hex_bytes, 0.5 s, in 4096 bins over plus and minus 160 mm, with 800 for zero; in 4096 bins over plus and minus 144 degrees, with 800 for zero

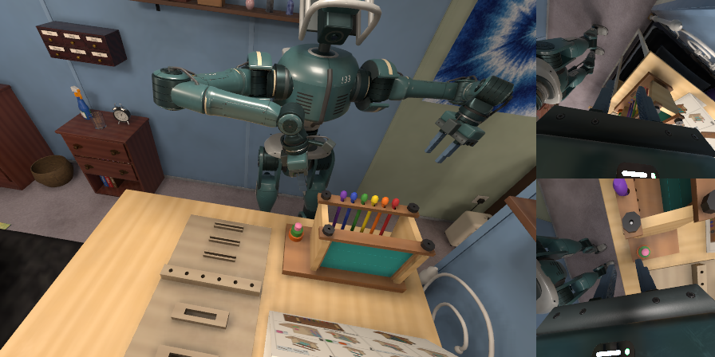R 147 491 510, 31 95 -4, -12 0 -99, 34. L 561 424 605, -20 98 -4, 22 1 -97, 39. Base. Camera 719, 6 69 72, 100 -9 0

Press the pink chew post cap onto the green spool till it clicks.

8945F54CB800800800B11800800800800800800A4F800800800
